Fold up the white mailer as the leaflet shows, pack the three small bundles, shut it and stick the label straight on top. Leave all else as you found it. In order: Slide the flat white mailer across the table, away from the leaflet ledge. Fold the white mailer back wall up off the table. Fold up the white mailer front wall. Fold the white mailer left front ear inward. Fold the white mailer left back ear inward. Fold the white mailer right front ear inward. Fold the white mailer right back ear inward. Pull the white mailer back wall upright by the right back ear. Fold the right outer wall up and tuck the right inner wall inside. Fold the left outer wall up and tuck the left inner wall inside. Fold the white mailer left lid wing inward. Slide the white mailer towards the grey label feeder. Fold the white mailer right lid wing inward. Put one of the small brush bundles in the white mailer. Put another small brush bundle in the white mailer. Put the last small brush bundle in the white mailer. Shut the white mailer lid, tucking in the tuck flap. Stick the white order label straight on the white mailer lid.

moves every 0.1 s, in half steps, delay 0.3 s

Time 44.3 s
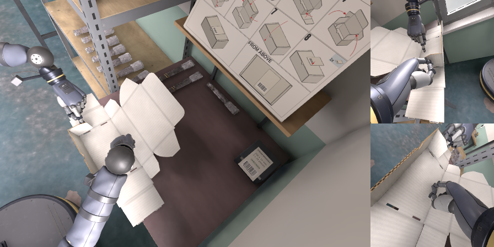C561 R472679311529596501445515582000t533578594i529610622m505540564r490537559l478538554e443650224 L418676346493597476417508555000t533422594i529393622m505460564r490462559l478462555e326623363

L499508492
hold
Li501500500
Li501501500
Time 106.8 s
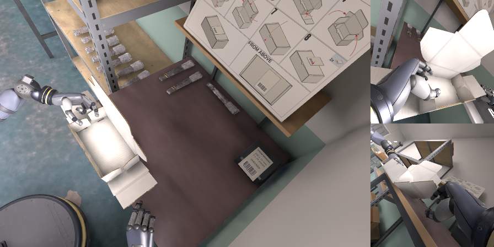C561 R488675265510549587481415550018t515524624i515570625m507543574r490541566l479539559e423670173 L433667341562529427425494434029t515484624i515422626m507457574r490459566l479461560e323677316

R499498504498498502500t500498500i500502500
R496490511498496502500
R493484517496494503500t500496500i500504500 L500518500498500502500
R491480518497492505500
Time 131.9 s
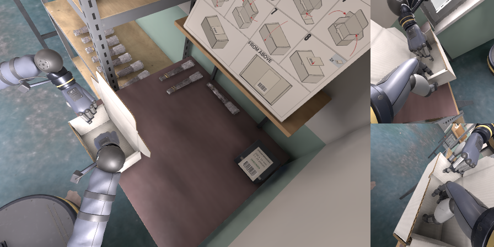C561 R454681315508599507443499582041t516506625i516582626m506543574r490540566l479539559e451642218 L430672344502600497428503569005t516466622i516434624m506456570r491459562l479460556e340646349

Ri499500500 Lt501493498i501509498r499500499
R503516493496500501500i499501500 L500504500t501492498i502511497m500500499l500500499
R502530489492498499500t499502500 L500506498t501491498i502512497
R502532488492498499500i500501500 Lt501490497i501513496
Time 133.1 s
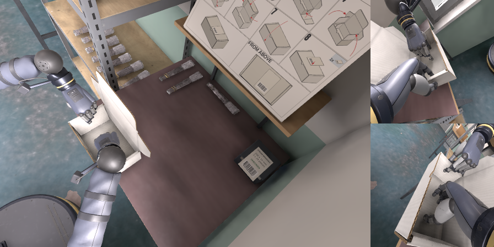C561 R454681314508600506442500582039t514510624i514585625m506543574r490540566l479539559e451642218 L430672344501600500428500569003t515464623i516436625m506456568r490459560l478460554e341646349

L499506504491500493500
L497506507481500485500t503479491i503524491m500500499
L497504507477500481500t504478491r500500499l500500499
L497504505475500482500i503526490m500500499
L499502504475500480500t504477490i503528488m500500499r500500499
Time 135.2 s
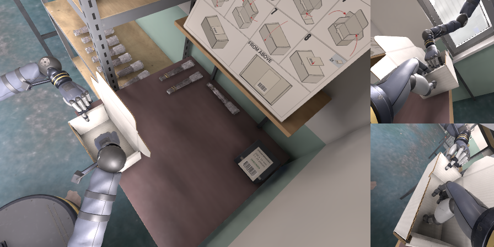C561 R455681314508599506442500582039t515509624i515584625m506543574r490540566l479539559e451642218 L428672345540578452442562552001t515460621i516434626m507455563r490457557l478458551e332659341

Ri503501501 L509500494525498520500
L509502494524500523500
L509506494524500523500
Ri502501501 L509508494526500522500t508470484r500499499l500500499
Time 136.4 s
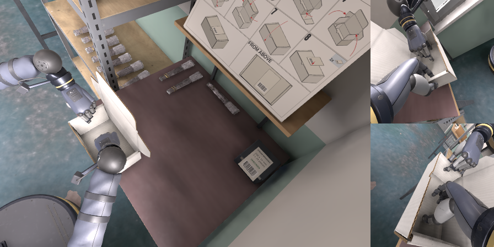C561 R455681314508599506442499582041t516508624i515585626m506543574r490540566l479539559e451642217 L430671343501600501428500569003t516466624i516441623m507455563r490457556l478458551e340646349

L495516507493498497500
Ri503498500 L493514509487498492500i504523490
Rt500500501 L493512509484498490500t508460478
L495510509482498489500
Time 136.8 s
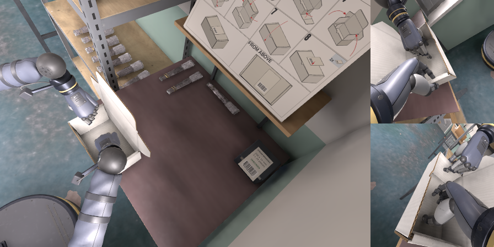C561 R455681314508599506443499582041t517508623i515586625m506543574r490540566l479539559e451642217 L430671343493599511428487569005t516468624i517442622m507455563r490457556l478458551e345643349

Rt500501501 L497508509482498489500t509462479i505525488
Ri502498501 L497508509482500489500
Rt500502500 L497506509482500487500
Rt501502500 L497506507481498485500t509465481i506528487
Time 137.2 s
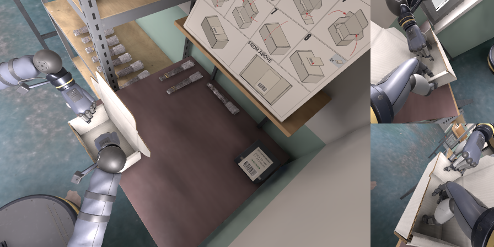C561 R455681314508600506443500582042t517507624i515585625m506543574r490540566l479539559e451642218 L429671343504600496427506569003t516465623i516440623m507455563r490457556l478458551e339647349

Rt501503500 L499506506479498485500
L499506506479500485500
Rt502504501i503497502 L499504506479500483500
L501504506477498481500i506531485
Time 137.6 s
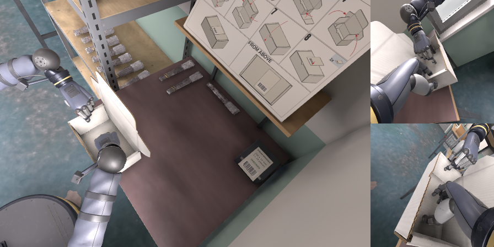C561 R455681314508600506442500582042t517508624i515585625m506543574r490540566l479539559e451642218 L429672344514598484429521567002t515463623i516438624m507455563r490457556l478458551e336650348

L501504506475498480500t509468483
Rt501504500 L501504506474500478500
Rt501505500 L501502504474500478500t508469484i506533484
Ri502498500 L502502502479500483500e496512488
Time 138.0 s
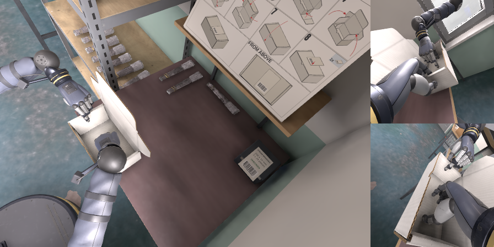C561 R455681314508600506442500582041t517508625i515585626m506543574r490540566l479539559e451642218 L429672344527591468433541562001t516462622i516437625m507455563r490457556l478458551e333654345

L504500501484500490500
L504500499491500495500
Ri502497500
hold
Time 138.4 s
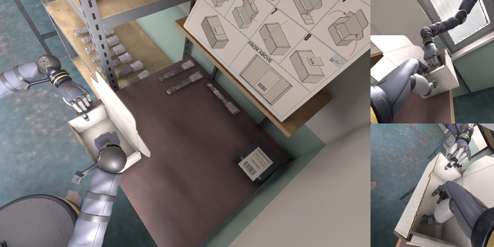C561 R455681314508600506442500582041t517508625i515585626m506543574r490540566l479539559e451642217 L428672345538581455440559554000t516461622i516438625m507455563r490457556l478458551e332658342

hold
Rt502506499 L506498497507500505500
Rt501506499 L508496497519500515500
L509496494523500519500
Rt501505500i502496501 L509498494523498521500
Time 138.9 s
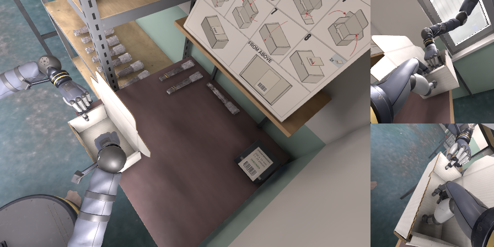C561 R455681314508600505442500582041t517508624i515585625m506543574r490540566l479539559e451642218 L428672345537582456439557555000t516460622i516438625m507455563r490457556l478458551e332657343

L509498494523498521500
L509500494526500522500t508470483i506528485
L509502494526500522500
L507504495526500522500
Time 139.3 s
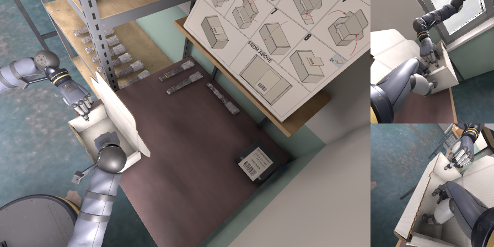C561 R455681314508600506442500582039t518510624i515585625m506543574r490540566l479539559e451642218 L429672344525592471432538563000t516461622i516440624m507455563r490457556l478458551e333654345

L507506495526500524500t508467482i505525487
L507508495526500524500
L507510495526500524500
L505512495526500522500t508466481i505523489
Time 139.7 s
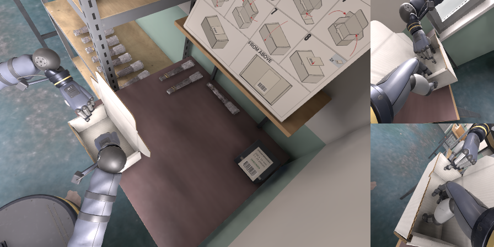C561 R455681314508600506442500582038t518511624i515585625m506543574r490540566l479539559e451642218 L429672344510599489428515568000t517463623i516443623m507455563r490457556l478458551e336649348

Rt501502501 L504512497521498517500
L502512500514498514500i504521490
hold
Rt500501500
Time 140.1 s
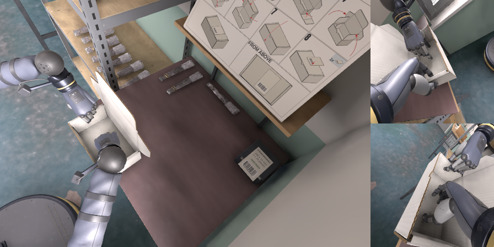C561 R455681314508600506442500582038t518511624i515585625m506543574r490540566l479539559e451642218 L430672343494599509428490568000t517464623i516444622m507455563r490457556l478458551e343643350

Ri502496500
Lt507464479i503520491
Rt500501500 L500510502500500502500
L498510502491500495500
Rt500501500i502496501 L497508505482500487500
L495506505477500481500
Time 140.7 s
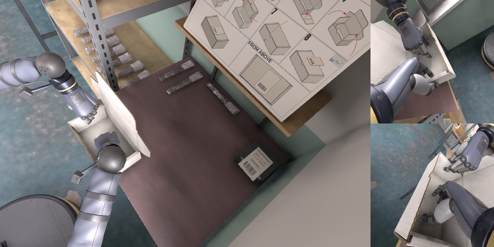C561 R454681314508600506442500582038t517511624i515585625m506543574r490540566l479539559e451642218 L430672343492599511428486568000t517464623i517444622m507455563r490457556l478458551e344642350

L495504505475500482500i502522490
Rt499501501 L497504505477500483500
L499504504479500485500
Rt499500501 L501504504479500485500t507467481
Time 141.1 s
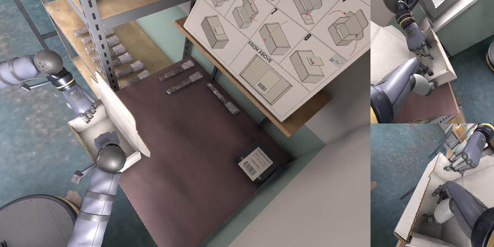C561 R454681314508600506442500582039t518510624i515584625m506543574r490540566l479539559e451642218 L429672344502600500427501569000t518463623i519443623m507455563r490457556l478458551e340645350

Rt499500500 L501504504479500483500
L501502504479498483500
L503502504479500485500
Rt499500500i502498501 L504500501484500488500t507470482i505525487
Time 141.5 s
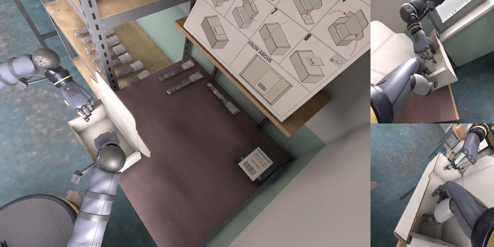C561 R454681314508600505442500582038t517510625i515584625m506543574r490540566l479539559e451642218 L429672344514598483429522567000t517461622i516442623m507455563r490457556l478458551e335650348

L504500499491500493500
hold
Rt498500500
hold
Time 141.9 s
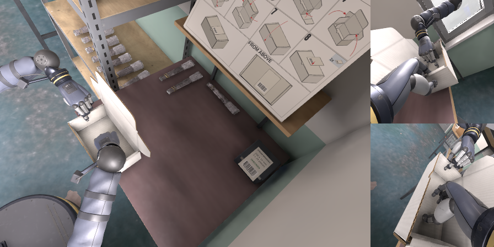C561 R454681314508600506442500582039t517510625i515583625m506543574r490540566l479539559e451642218 L428672344525592470432539563000t517460621i516441624m507455563r490457556l478458551e333653346

Ri502499500
Rt498499500
L508498497509500509500
Ri502499501 L509498494521500519500
L511500492526500522500
Ri502500501 L511500492528500522500
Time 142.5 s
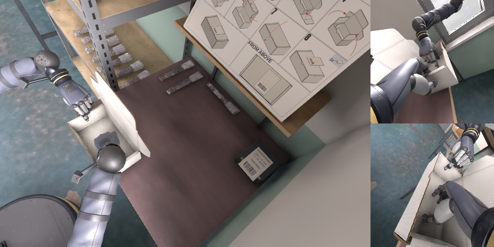C561 R454681314508600505442500582039t517510624i515584625m506543574r490540566l479539559e451642218 L428672344525592470433539563000t517459621i516441624m507455563r490457556l478458551e333654346

L509502493528498524500
Rt498499500 L509504494528498524500
L509510494528500524500
L509516494526500522500
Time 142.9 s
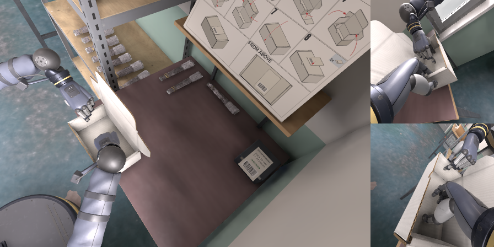C561 R454681314508600506442500582039t517510624i515583626m506543574r490540566l479539559e451642218 L429672344510599489428515568000t517460621i516442623m507455563r490457556l478458551e336649348

Ri503500500 L508522497519500517500t507468482i504522489
Rt498498500 L506528497510500511500t507468483i504521491
Ri503500500 L504528499
Rt498497500 Lt502469484i504525487
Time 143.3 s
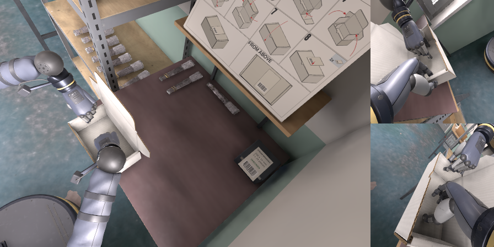C561 R454681314508599506443500582038t517510624i515584625m506543574r490540566l479539559e451642218 L429672344494599509428490568000t518462622i517444622m507455563r490457556l478458551e343643350

Ri503500501
L502528502
L500526502t502476490i503518491
Rt498496500 L498514502489498496500t500491497i500506498
L497502505480498487500t500501500i500499500
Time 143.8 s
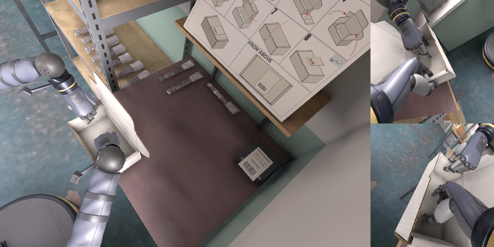C561 R454681314509599506443500582038t517510624i515585625m506543574r490540566l479539559e451642218 L430672343493599510428488568000t517463622i518445622m507455563r490457556l478458551e344643350

L497502505484498488500t501502499i501498500
Ri503500501 L500502502t501503500i500497500
L502500502t501503500i500497500
L502496502t500507500i499494501m500501502r500501501l500501501
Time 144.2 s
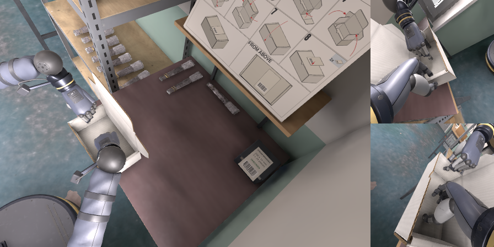C561 R454681314508600506443500582039t517510624i515584625m506543574r490540566l479539559e451642218 L429672343500600501427499568001t516465623i517443622m507455563r490457556l478458551e341645350

L500478500t499508501i499492502m500501505r500500503
L498456498t499509501i499491502m500500506r500501505l500501504e500480514
Rt499498500 L495446497t499506502i499493502m500500506r500504505l502503505
Ri502500501 L488448498498498500500m500500505r500502505l501501506
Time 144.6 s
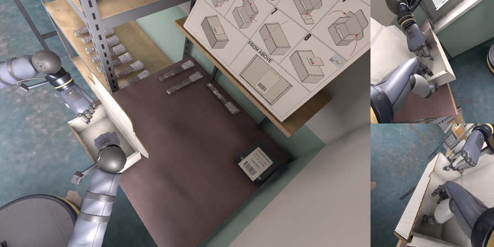C561 R455681314508600506443500582040t516509624i515584625m506543574r490540566l479539559e451642217 L428670343500600500427500568011t516472623i516436623m507456565r490457557l478459551e339645350

L471462511492486499500i499498501m500501505r500501505
Rt499499500 L455480523488476498500m500500502l500499503
Rt500499500 L452494532483470497500m500500502
L461500535481468495500
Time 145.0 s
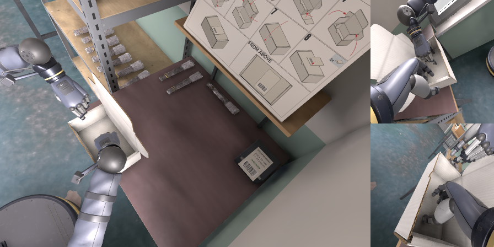C561 R455681314508600506443499582040t516509624i515584626m506543574r490540566l479539559e451642218 L426659342501600499425501566020t515478624i515429625m507456572r490460563l479461557e339642352

Ri502500500 L476508538481466497500l500501501
L488514540482466499500t500502500i500498500
L497522545480468501500
L504528548480468501500
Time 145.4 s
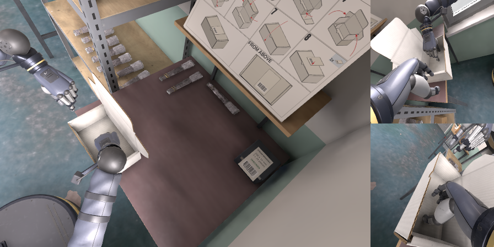C561 R455681314508600506442499582040t516509624i515584626m506543574r490540566l479539559e451642217 L416657349507599486411512543020t515478625i515429626m507456574r490460566l478461559e322645354

Rt501500501 L512536549480468501500
L516540548480468503500
L519538544481468505500
Rt501500500 L521534541481468507500
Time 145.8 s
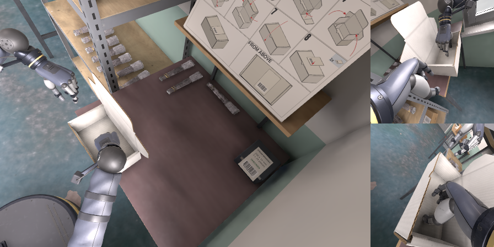C561 R455681314508600506442500582040t516509624i515585625m506543574r490540566l479539559e451642218 L415661357511596475404516521023t515480625i515427626m507456574r490460566l478461560e319647353

L522524535481470507500
L527512528481470507500
L532494521481468509500
Rt502500500 L535478515481468509500
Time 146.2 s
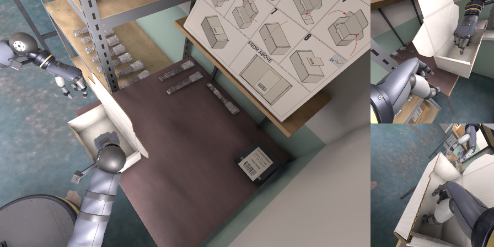C561 R455681314508600506442500582040t516509624i515585625m506543574r490540566l479539559e451642218 L420669366515591462401513492023t515480625i515427626m507456574r490460566l478461560e320649352

L541456504481470511500
L543440493483470511500t500502500i500498500
Rt502501500 L534434483487474508500
Ri501499501 L516442471494482503500
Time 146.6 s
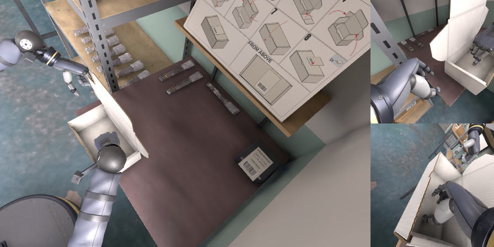C561 R455681314508600506442500582040t516509624i515585625m506543574r490540566l479539559e451642218 L427663369519586453405503468023t515480625i515427626m507456574r490460566l478461560e326647352

L485472458507498495500
L459504446516512485500
L458522438517520479500
L475524431512522476500
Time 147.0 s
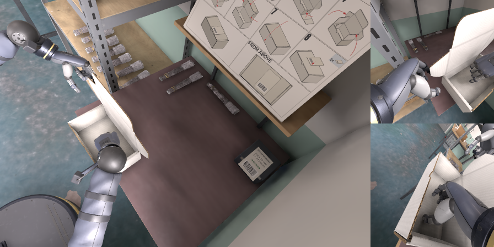C561 R455681314508600506442500582040t516509624i515585625m506543574r490540566l479539559e451642218 L431651363523585452410499456026t515481625i515424626m507456574r490460566l478461560e330644354

L512514433502522475500i501504500
Rt502502501 L543502441496522474500i501505499
L569492461499520478500
L582490483503518483500
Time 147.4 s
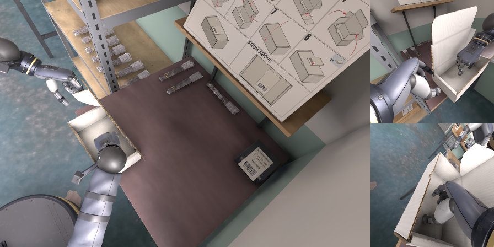C561 R454681314508600506442499581040t516509624i515584626m506543574r490540566l479539559e451642218 L425654348532584457407521471027t515482625i514422626m507456574r490460566l478461560e316653349

L590496504506514485500
L586504519506512487500
L564510522505508491500i501497501
L539510518i500497501m499500500
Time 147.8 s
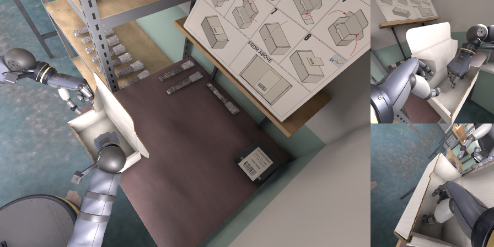C561 R454681314508600506442500582040t516509625i515584626m506543574r490540566l479539559e451642218 L438652342537580453407533483024t515482625i515428625m507456574r490460566l478461560e325655346

Rt502502499 L520508511
Lr499499502
hold
Ri502499500 L505506503
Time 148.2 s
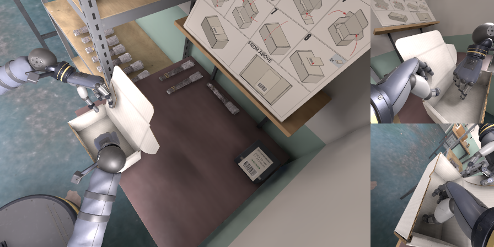C561 R454681314508599506442500582040t516509625i515584626m506543574r490540566l479539559e451642218 L450653346540579454409539488026t515482625i516425626m506456574r491460565l478461560e338653344

L498504502r500499502
L464500489497496507500
Rt502502501 L428496483494492513500
Ri502498501 L411496502493486517500
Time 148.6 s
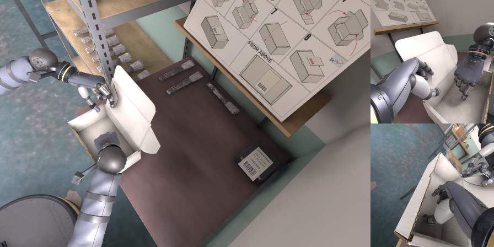C561 R455681314508600506442500582040t516509624i515585625m506543574r490540566l479539559e451642217 L450653346540579454409539488026t515482625i516425626m506456574r490460566l478461560e338653344

L411496524493480521500
L415496526497482523500r500500499
Ri502498501 L421494514501486520500
L447498496502492514500
